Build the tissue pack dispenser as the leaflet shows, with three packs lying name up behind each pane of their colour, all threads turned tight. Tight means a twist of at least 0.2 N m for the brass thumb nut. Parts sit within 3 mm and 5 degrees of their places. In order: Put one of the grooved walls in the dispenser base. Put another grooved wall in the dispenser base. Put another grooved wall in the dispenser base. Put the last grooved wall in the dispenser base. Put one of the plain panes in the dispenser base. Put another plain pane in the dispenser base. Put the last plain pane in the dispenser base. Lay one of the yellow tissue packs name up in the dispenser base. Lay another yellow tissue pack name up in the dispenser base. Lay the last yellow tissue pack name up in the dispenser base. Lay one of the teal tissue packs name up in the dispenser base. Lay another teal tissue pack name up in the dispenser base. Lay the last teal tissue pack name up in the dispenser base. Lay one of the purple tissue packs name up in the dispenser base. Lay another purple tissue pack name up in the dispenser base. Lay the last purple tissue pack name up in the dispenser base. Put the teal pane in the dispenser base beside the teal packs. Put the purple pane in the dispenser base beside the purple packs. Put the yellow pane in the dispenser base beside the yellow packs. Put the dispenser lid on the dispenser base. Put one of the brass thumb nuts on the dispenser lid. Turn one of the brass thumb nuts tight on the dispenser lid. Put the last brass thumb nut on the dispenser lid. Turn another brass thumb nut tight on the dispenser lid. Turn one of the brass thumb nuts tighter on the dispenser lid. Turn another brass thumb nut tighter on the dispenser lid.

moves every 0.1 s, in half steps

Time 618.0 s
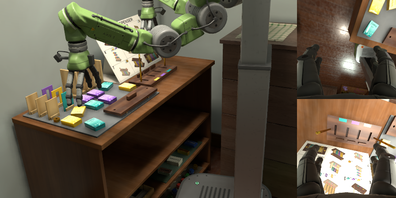C524 R494613706500600500469500405126t518426647i518574647m482574647r482426647e552572660 L439613529500600500531500595126t518574647i518426647m482426647r482574647e508578548

R502500499 L502498499t500499500i500501500m500501500r500499500
R496502497500504500500 L501498497500506500500t500494500i500506500m500506500r500494500
R487506491500508500500 L500500496500516500500t500488500i500512500m500512500r500488500
R473512478500520500500 L497500490500532500500t500489500i500512500m500512500r500488500
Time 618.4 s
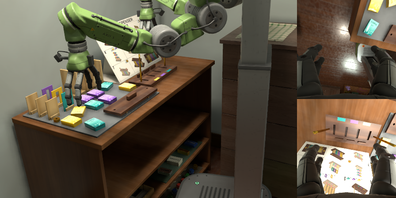C524 R492614704500600500465500406126t518426647i518574647m482574647r482426647e551573660 L439613529500600500538500592114t518565647i518435647m482435647r482565647e508578548

R461518461500532500500 L494498483500552500500t500491500i500511500m500511500r500489500
R461520444500544500500 L493498477500564500500t500494500i500511500m500511500r500489500
R468520431501552502500e500520482 L491498473500570500500t500495500i500511500m500511500r500489500e494478492
R484520428501554502500 L491496473501574502500t500495500i500511500m500511500r500489500
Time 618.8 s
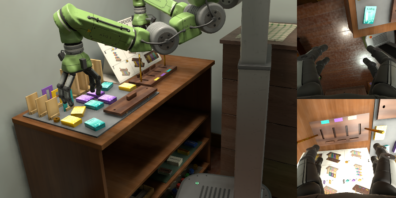C524 R484618692501600501437501423126t518426647i518574647m482574647r482426647e549577658 L436613524501600500576500565092t518556647i518448647m482448647r482552647e506575546

R502518428498556501500 L493494472501574502500t500493500i500511500m500511500r500489500
R523520428498556501500 L493494472501574502500t500492500i500511500m500511500r500489500
R539522434498554501500 L488492472498574501500t500491500i500512500m500512500r500488500
R547530441498552501500 L488494470498572501500t500491500i500512500m500512500r500488500e486472489
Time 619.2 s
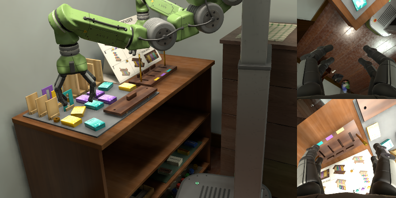C524 R489623678500600500412500453126t518426647i518574647m482574647r482426647e556583653 L434612518500600500599500517069t518547647i518461647m482461647r482539647e504570544

R545534451500550500500 L488492472500568500500t500491500i500512500m500512500r500488500
R536532464500540500500 L493494477500556500500t500492500i500512500m500512500r500488500
R523522479498528501500 L494494483498538501500t500490500i500513500m500513500r500487500
R512512492497516499500 L498496492498522501500t500488500i500506500m500506500r500494500
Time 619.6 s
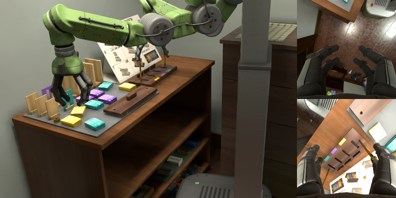C524 R495628671500600501403500478126t518426647i518574647m482574647r482426647e566590649 L432611513500600500598500481043t518535647i518476647m482476647r482524647e501566542

R506504499 Lt500488500i500506500m500506500r500494500
L503498501t500487500
Lt500495498i500510497m500510497r500490497
Lt500484494i500525490m500525490r500475490
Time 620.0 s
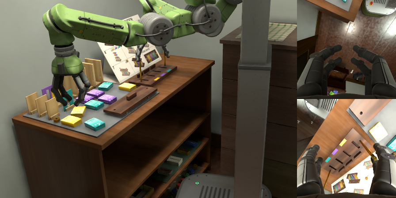C524 R496629671500600500402500479126t518426647i518574647m482574647r482426647e566590649 L432611513500600500598500479023t518522646i518483646m482483646r482517646e501566542

Lt500497499i500503499m500503499r500497499
Lt500489497i500510496m500510496r500490496
L504496503t500505503i500486505m500487505r500513505
hold
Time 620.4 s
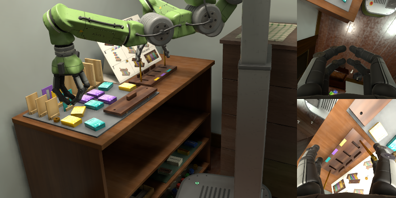C524 R496629671500600500402500479126t518426647i518574647m482574647r482426647e566590649 L432611513500600500598500479011t518516645i518488644m482488644r482512644e502566542

hold
Lm500495501r500505501
hold
hold
B499501496
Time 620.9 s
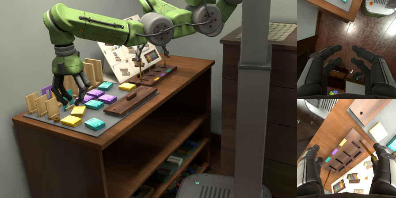C524 R496629671500600500402500479126t518426647i518574647m482574647r482426647e566590649 L432611513500600500598500479024t518520646i518480646m482480647r482520647e502565542

B498503489
B496505481
B495507474
B494508467
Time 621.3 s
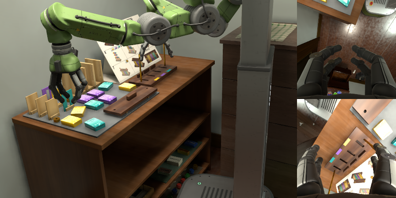C524 R500629672500600500401500484126t518426647i518574647m482574647r482426647e569590647 L429611518500600500597500474024t518520646i518480646m482480647r482520647e500565543

B493510460
B491512453
B490514446
B490515441
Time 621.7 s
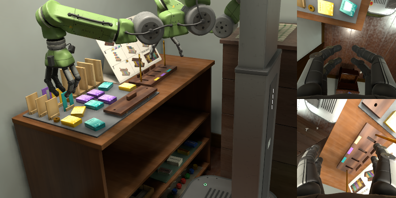C524 R515629675500600500400500499126t518426647i518574647m482574647r482426647e578590641 L420611534500600500592500460024t518520646i518480646m482480647r482520647e495565547

B489516436
B488518431
B487519426
B486520422
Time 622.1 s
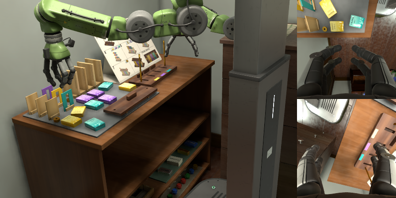C524 R534629676500600500402500520126t518426647i518574647m482574647r482426647e588590630 L413611557500600500581500442024t518520646i518480646m482480647r482520647e489565554

B486521419
B485522417
B485522415
B485523413
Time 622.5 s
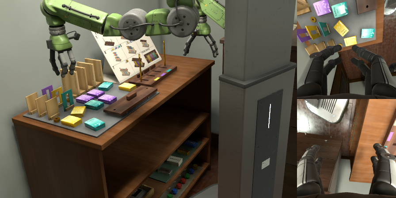C524 R555629672500600500408500540126t518426647i518574647m482574647r482426647e598590613 L411611581500600500567500426024t518520646i518480646m482480647r482520647e484565564

B485523413
B485523413
L501500497502500499500 B485522414
B486522415
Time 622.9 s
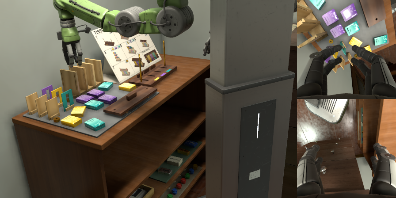C524 R579629660500600500423500564126t518426647i518574647m482574647r482426647e604590594 L415611614500600500543500410024t518520646i518480646m482480647r482520647e481565575

B486521417
B486521420
B486520423
B487519427
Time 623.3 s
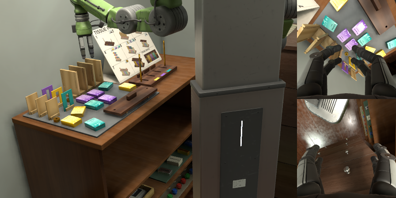C524 R596629646500600500440500580126t518426647i518574647m482574647r482426647e605590576 L426611639500600500522500402024t518520646i518480646m482480647r482520647e480565586

B488518432
B489516437
B490515442
B491513448
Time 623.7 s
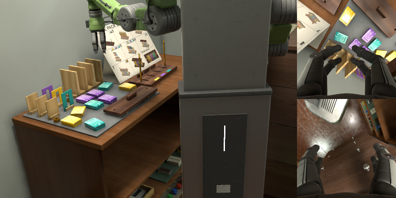C524 R607629632500600500456500590126t518426647i518574647m482574647r482426647e603590561 L438611656500600500504500400024t518520646i518480646m482480647r482520647e482565595

B492512455
B493509461
B494508468
B495506475
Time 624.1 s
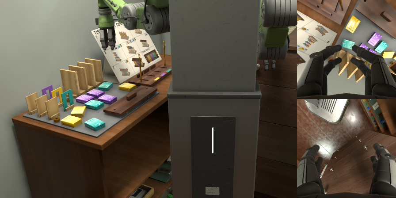C524 R612629624500600500466500594126t518426647i518574647m482574647r482426647e600590552 L447611665500600500493500400024t518520646i518480646m482480647r482520647e484565600

B496504483
B498502491
hold
hold
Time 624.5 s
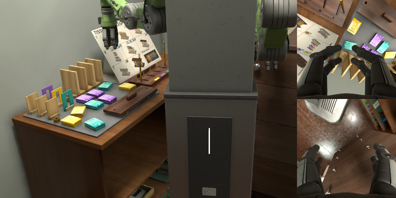C524 R613629621500600500468500595126t518426647i518574647m482574647r482426647e599590550 L449611667500600500490500400024t518520646i518480646m482480647r482520647e485565601

hold
hold
hold
L491504500502504499500t500499500i500501500m500501500r500499500
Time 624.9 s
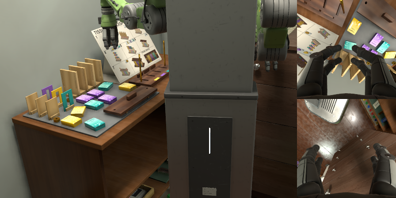C524 R613629622500600500468500595126t518426647i518574647m482574647r482426647e599590550 L449611667500600500490500400024t518520646i518480646m482480647r482520647e485566601

L479512508502512499500t500497499i500505498m500505498r500495498
L457526517503522501500t500500501i500501500m500501500r500499500
L439536526504530500500t500500501
L424540531506534499500t500501500i500498501
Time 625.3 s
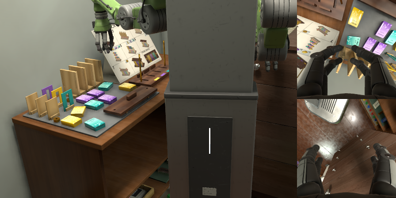C524 R613629622500600500468500595126t518426647i518574647m482574647r482426647e599590550 L439617671502600502473502404021t518519647i518482646m482482646r482518646e480567605

L417540535509538500500
L423538538507536501500
L434534537506532499500
L453524532504524500500
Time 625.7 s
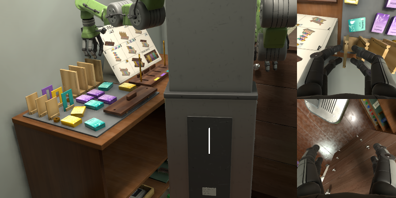C524 R613629622500600500468500595126t518426647i518574647m482574647r482426647e599590550 L423625680504600505451506413022t518519646i518481646m482482647r482518647e469565614

L472516521504516500500
L489506510
hold
hold
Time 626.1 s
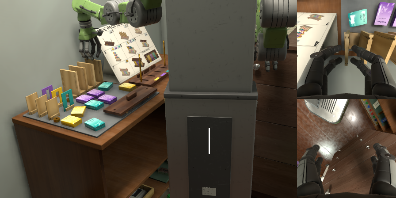C524 R613629622500600500468500595126t518426647i518574647m482574647r482426647e599590550 L421627682504600506447507416022t518519646i518481646m482482647r482518647e466563617

L501496497501500502500
L502500499
L502512499
L502524499
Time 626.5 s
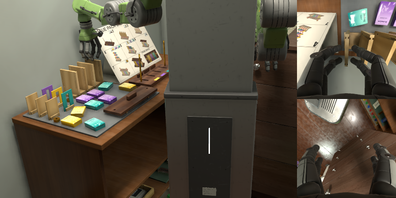C524 R613629621500600500468500595126t518426647i518574647m482574647r482426647e599590550 L421628682504600506447507416022t518519646i518481646m482482647r482518647e466564617

L502528499
L502526499
L502514499
hold
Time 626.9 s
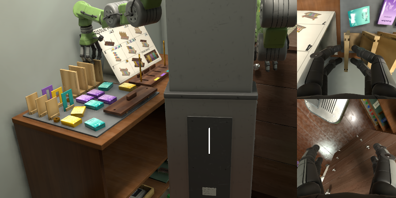C524 R613629622500600500468500595126t518426647i518574647m482574647r482426647e599590550 L421633682504600506447507416022t518519646i518481646m482482647r482518647e466566617

hold
Lt500498500i500502500m500503500r500497500
L501498497t500496500i500505500m500505500r500495500
hold
Lt500496500i500505500m500505500r500495500
